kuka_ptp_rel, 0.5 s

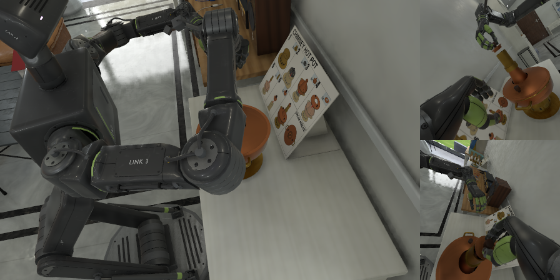R joints 103 32 -77 101 -77 67 -160, 437 11 1119, -14 13 -98, 57 82 3, 15, tips 15 30 124, 21 60 125, 4 61 125, -13 54 122, -28 57 109. L joints 40 67 -34 99 -48 57 118, 468 237 992, 18 -51 -84, -29 79 -54, 42, tips 15 -18 125, 21 -75 125, 4 -75 125, -13 -76 122, -27 -78 109. Torso joints 389. Base. Camera 282 -697 1623, 7 68 -73, 95 -26 -15

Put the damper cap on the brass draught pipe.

R: PTP_REL {A1 -1.89, A2 0.92, A3 -0.92, A4 2.21, A5 -2.28, A6 -2.00, A7 0.59}
R: GRIP(0.8)
L: GRIP(41.8)
